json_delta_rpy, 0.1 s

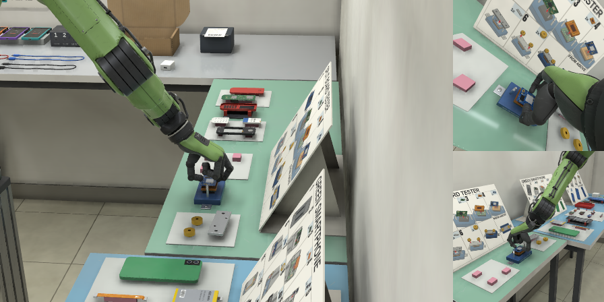R 189 -516 33, -3 -1 -100, 10 -100 1, 17, tips 17 24 107, 18 68 108, 6 44 67, -10 41 60. Base. Camera -1395 -900 869, 89 19 -42, 20 -98 -2

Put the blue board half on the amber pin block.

{"arm": {"position": {"x": 0.4, "y": 0.3, "z": -1.5}, "grip": 0.14}}
